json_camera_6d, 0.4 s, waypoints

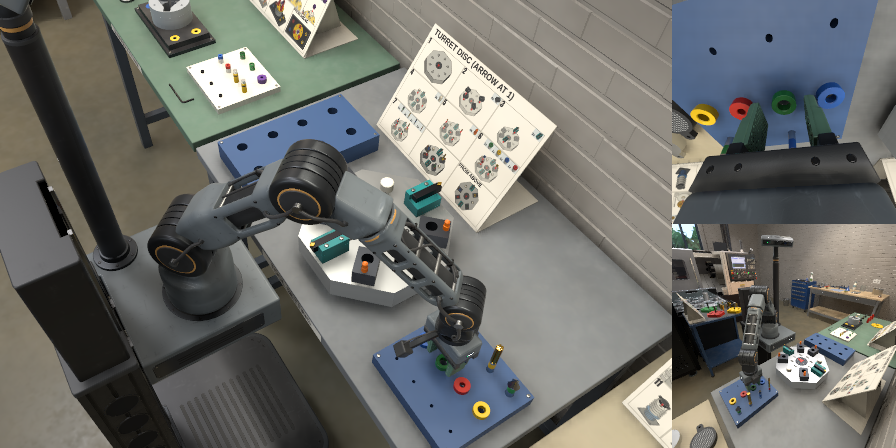R 208 249 1195, -1 63 78, -52 -67 53, 47. Base. Camera 1153, 2 -62 -78
{"arm": {"position": [0.208, 0.249, 1.195], "rotation": [-0.854, 0.399, -0.334, -0.520, -0.671, 0.529], "gripper": 0.047}, "base": [0.000, 0.000, 0.000]}

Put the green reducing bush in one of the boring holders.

{"arm": {"position": [0.208, 0.254, 1.201], "rotation": [-0.855, 0.406, -0.322, -0.518, -0.675, 0.525], "gripper": 0.047}, "base": [0.000, 0.000, 0.000]}
